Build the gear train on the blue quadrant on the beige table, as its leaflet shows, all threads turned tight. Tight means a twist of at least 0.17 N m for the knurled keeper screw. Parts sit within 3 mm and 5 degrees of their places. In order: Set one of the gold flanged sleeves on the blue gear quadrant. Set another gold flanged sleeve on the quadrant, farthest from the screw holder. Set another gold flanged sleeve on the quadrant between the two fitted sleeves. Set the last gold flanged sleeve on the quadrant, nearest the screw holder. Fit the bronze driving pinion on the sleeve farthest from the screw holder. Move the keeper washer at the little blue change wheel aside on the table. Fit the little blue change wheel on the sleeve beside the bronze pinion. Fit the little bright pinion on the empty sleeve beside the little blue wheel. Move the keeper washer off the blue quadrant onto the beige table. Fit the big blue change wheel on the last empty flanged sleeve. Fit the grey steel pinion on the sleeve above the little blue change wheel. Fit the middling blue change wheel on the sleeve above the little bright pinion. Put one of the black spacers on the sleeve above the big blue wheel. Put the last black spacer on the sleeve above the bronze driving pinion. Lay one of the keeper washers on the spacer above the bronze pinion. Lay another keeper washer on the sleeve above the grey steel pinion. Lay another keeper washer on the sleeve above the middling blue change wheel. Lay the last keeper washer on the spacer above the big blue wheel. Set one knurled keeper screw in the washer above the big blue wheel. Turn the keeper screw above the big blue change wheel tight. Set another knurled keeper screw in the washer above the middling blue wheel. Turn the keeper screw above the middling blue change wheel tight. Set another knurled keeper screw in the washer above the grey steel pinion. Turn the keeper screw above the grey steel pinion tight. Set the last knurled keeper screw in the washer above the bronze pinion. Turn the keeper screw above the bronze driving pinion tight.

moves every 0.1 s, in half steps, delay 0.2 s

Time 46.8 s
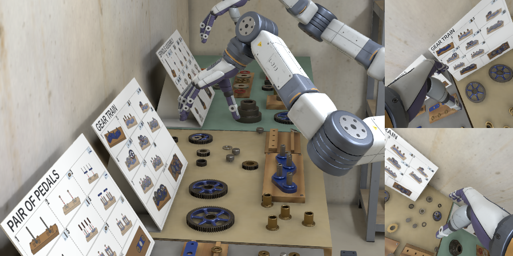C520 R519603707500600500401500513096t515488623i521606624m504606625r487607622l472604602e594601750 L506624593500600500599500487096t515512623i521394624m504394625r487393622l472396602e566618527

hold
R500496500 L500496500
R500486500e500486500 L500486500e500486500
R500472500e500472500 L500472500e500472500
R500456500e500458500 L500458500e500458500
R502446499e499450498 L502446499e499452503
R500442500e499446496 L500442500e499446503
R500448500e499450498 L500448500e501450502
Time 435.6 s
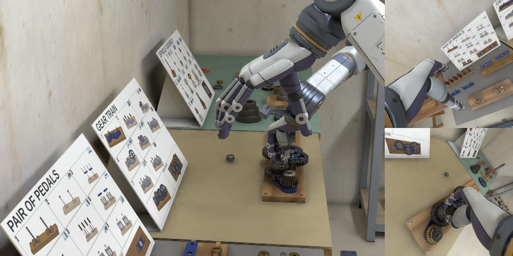C520 R552672640500600500466500594013t507533623i525559625m505563625r490543556l478542551e615607677 L525588468500600500599500487096t515512623i521394624m504394625r487393622l472396602e585588407

Rt511517495i498492497m500490496
Rt499500500i500499500m500499500
Rt500498500i500502500m500502500
Rt501496500i500504500m500504500
Rt504492500i500508500m500507500r500499502l500499501
Rt506493501i500508500r500497503l501497503
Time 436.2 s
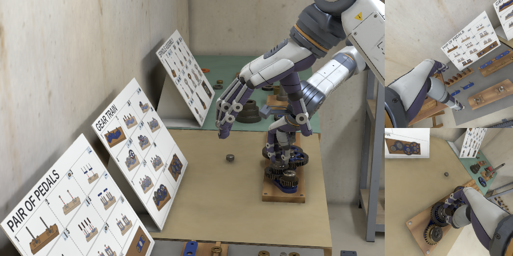C520 R552672640500600500466500594016t506531623i525560625m505565625r490543556l478542551e615607677 L525588468500600500599500487096t515512623i521394624m504394625r487393622l472396602e585588407

Rt506497501i498506500m501501500r500498506l500499504
Ri498502500r500499504l500499503
R500500500500476500500t503501501
R501498502500434500500r500500502l500500503
R503498503500398500500t501500500r500500502
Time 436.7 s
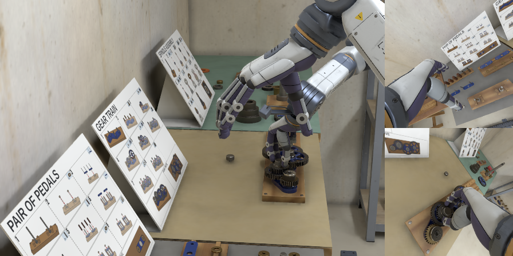C520 R553672640500600500467500594030t513524624i524570625m506570625r490540561l478540555e615607677 L525588468500600500599500487096t515512623i521394624m504394625r487393622l472396602e585588407

R506498504500384500500r500500502l501501503
R505498502501406502500r500500502l501500502
R501498502501448504500r500500502
R497500499499482503500r500500502
Rl500499501
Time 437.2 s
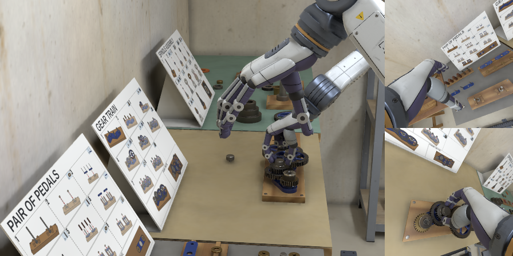C520 R553672641501600500413501549029t514525624i523569625m506569625r490540564l478540559e636599680 L525588468500600500599500487096t515512623i521394624m504394625r487393622l472396602e585588407

R500500500
R503500501500500500500t501505500i500496500m500495500
hold
R500500500t500505500m500495500
Rt500504500i500496500m500495500
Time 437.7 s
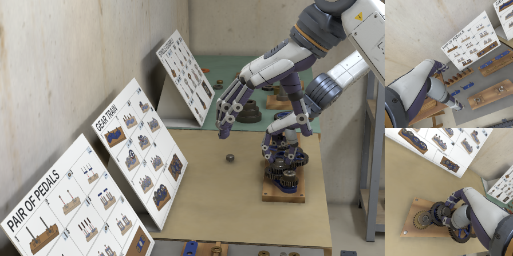C520 R553672641500600500409500542027t515526624i523568625m506568625r490540566l478539560e638598680 L525588468500600500599500487096t515512623i521394624m504394625r487393622l472396602e585588407

Rt500504500m500499500
Rt500499500i500496501
Rt501508498i500498499m500495498l501500499
Rt502520493i499492497m499489496r500501498l501501498
Rt503525491i498490496m499487495r500500497l501500497
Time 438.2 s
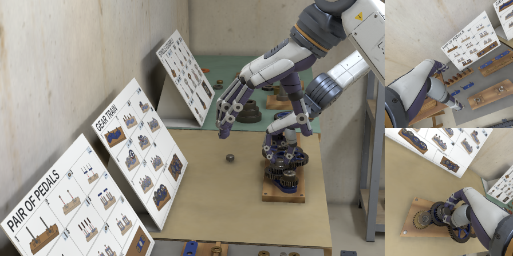C520 R553672641500600500409500542019t515529625i524564626m506564626r490540566l478539560e638598680 L525588468500600500599500487096t515512623i521394624m504394625r487393622l472396602e585588407

Rr500500497l501500497
R500500500500502500500i498490496r500500497
R499500498500514500500r500500497l501500497
R499500498500528500500t503525491i498489497m500488495r500500497
R497500499500538500500t503528489i498487496m500486494r500500497l500500498
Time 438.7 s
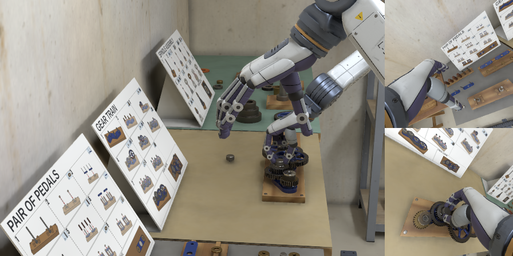C520 R553672641500600500409500542016t515532624i523563625m506562625r490540562l479539556e638598680 L525588468500600500599500487096t515512623i521394624m504394625r487393622l472396602e585588407

R497500499500540500500t505531487i498486495m500484493r500501497l500500498
R500500500500540500500t507532486i498486495m499483492
R500500500500540500500t509532486l500501498e456512495
R500500500500540500500r499501499
R500500500500540500500t512532486r499501499
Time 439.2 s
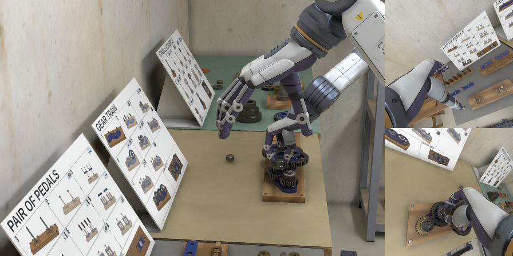C520 R553672640500600500425500566015t510532624i524561625m507563626r491540558l479539553e630602680 L525588467500600500599500487096t515512623i521394624m504394625r487393622l472396602e585588407

R498500501500540500500
R498500501499540498500t514532486m500482491r500501499l500501499
R497500499499540498500
R497500499499538498500
R497500499502526499500t517532486i496487495r500501499l500501500
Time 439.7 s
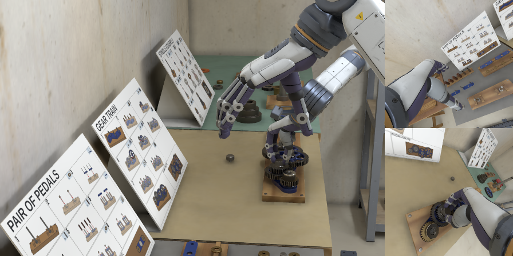C520 R553672640499600500450500587013t508533623i525561625m506562626r490542557l479541551e620605679 L525588468500600500599500487096t515512623i521394624m504394625r487393622l472396602e585588407

Rt520532486
hold
Rt522532485
R497500497498500501500
Ri498484494
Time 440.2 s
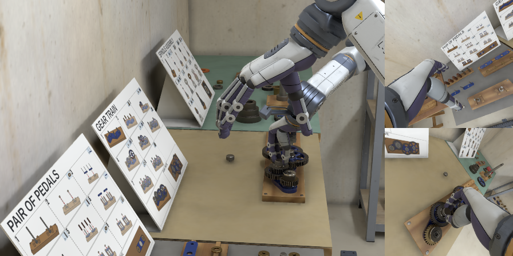C520 R553672641500600501467499594013t507533623i523562625m507561625r490543556l478542551e615607677 L525588468500600500599500487096t515512623i521394624m504394625r487393622l472396602e585588407

hold
Rt511517495i498492498m499492497
Rt499500500i499500500m500501500
Rt499498500i499502500m500503500
Rt500496500i499504500m501505500
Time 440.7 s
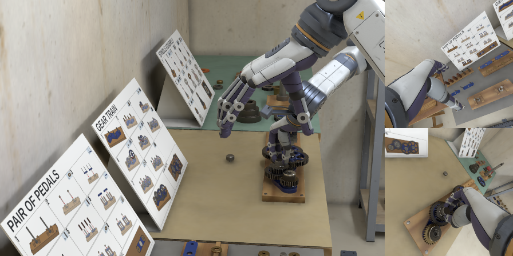C520 R553672641500600500467500594013t509533623i524563625m506561625r490543556l478542551e615607677 L525588468500600500599500487096t515512623i521394624m504394625r487393622l472396602e585588407

Rt503490500i500509500m501509500r500499502l500499501
R497498499t507490501i500508500m500508500r500497503l501497503
Rt506494501i500503500m500505500r500498506l500499504
Rm499501500r500499504l500499503
Rt502501500m500499500l500501504
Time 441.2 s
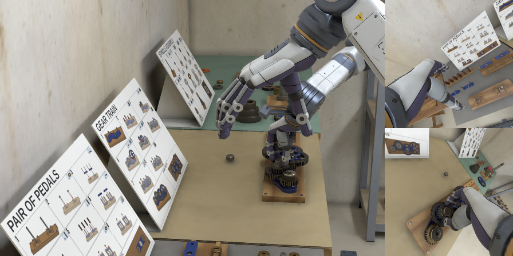C520 R552672640500600500467500594034t512522624i524572625m507572625r490540558l478540553e615607677 L525588467500600500599500487096t515512623i521394624m504394625r487393622l472396602e585588406

Rr500500502l501499504
Rm500499500r500500502l501499504
Rr500500502
R500492500r500500502
R500482500r500500502
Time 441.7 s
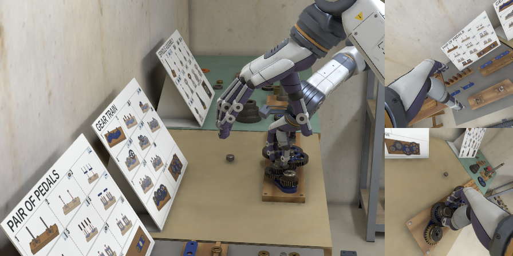C520 R552672640500600500467500594033t515523624i523571625m506571625r490540563l479539559e615607677 L525588467500600500599500487096t515512623i521394624m504394625r487393622l472396602e585588407

R500468500r500500502
R502458499
R500458500
R500468500
R500482500
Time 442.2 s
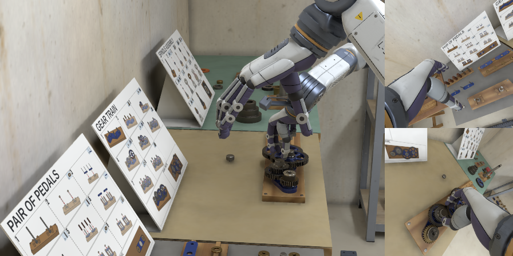C520 R553665640500600500467500594033t515523624i523571625m506571625r490540566l479539560e616606678 L525588468500600500599500487096t515512623i521394624m504394625r487393622l472396602e585588407

hold
hold
hold
R500502500e498492501 L500498500
Re497486499 L500490500e500492500
Re497482499 L500480500e500480500
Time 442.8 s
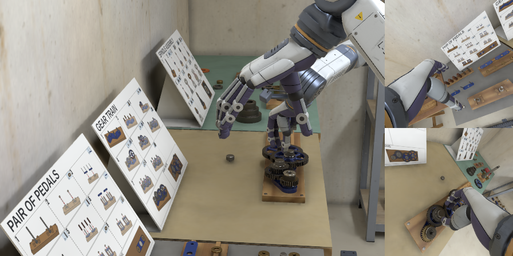C520 R553662640500600500467500594033t515523624i523571625m506571625r490540566l479539560e616605678 L525588468500600500599500487096t515512623i521394624m504394625r487393622l472396602e585588407

Re497478499 L500470500e500470500
Re495476498 L500466500e502466499
Re495476498 L500464500e500464500
R500500500e497478497 L500470500e500468500
R500498500e497484499 L500476500e499474498
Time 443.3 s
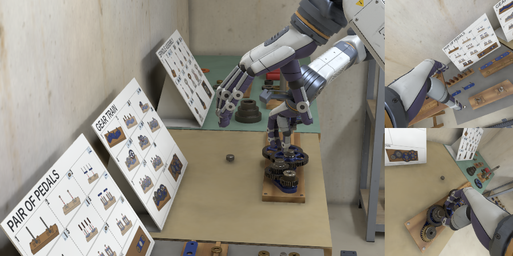C520 R553662640500600500467500594033t515523624i523571625m506571625r490540566l479539560e615600678 L525583467500600500599500487096t515512623i521394624m504394625r487393622l472396602e585583407

Re500490500 L500488500
hold
hold
R493502511500496500500m500501500
R487504522500492500500
